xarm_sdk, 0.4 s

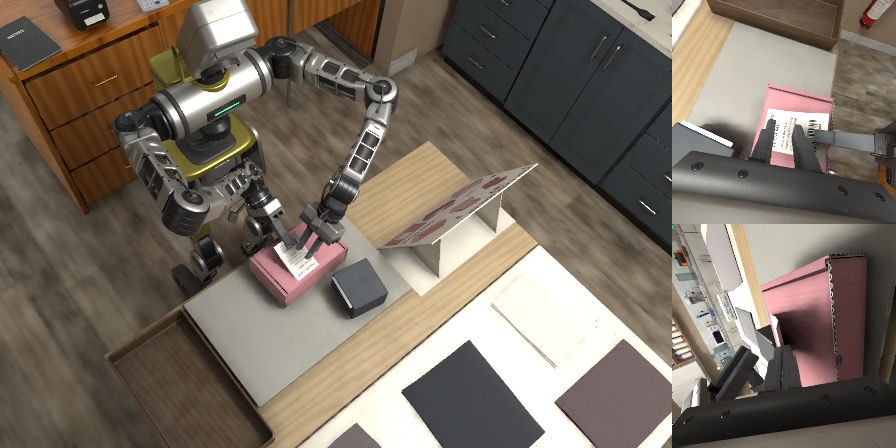R 408 -34 139, 81 5 -59, -58 -4 -81, 0. L 475 -23 171, 3 -57 -82, -100 -6 0, 24. Base. Camera 995 -516 1546, -33 38 -86, 64 76 9
right.set_servo_cartesian([408.4, -33.9, 139.1, -125.9, 0.0, -86.4])
right.set_gripper_position(0)
left.set_servo_cartesian([474.8, -22.6, 170.8, -180.0, -34.9, -86.6])
left.set_gripper_position(185)
base.move(0.0, 0.0, 0.0)

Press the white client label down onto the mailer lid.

right.set_servo_cartesian([398.4, -34.0, 113.8, -125.9, 0.1, -86.3])
left.set_servo_cartesian([475.4, -30.8, 140.6, -179.9, -35.0, -86.6])
